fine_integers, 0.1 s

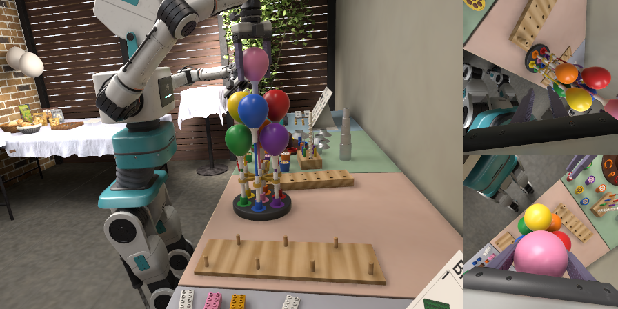R 467 -74 486, 0 1 -100, 83 55 1, 96. L 391 198 326, 2 -77 -64, 66 -47 58, 35. Base. Camera 438 -1183 550, -6 96 -29, 100 4 -8
46656,-7420,48597,-14799,-27628,-203,9601,39140,19760,32620,21411,8207,-3616,3550,0,0,0

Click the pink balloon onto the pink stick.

46585,-7450,48601,-14802,-27645,-229,11101,39138,19751,32624,21412,8205,-3613,3550,-5,-1,0
